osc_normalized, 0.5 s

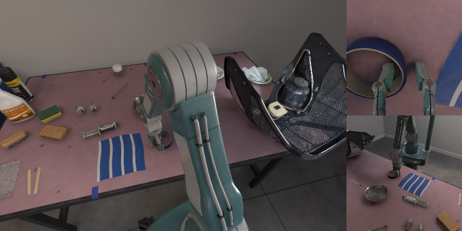R 424 14 819, -1 1 -100, 1 100 1, 28. Camera 12 121 1480, 60 -29 -75, -43 -90 0

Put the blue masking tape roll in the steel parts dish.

[0.000, 0.000, -0.015, 0.000, 0.000, 0.000, 1.00]
